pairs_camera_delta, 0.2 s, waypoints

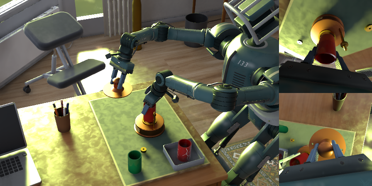R -106 -41 1786, -28 90 34, -67 -44 60, 41. L 39 69 1773, -31 62 72, -56 49 -67, 56. Base. Camera 1973, 0 -80 -59

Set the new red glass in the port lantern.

R: position x=+0 y=-1 z=+0 rotation rx=+0.0 ry=+0.0 rz=+0.1 grip=-15 | L: position x=+1 y=+9 z=+7 grip=-6 | base forward=+0 left=+0 turn_left=+0.0
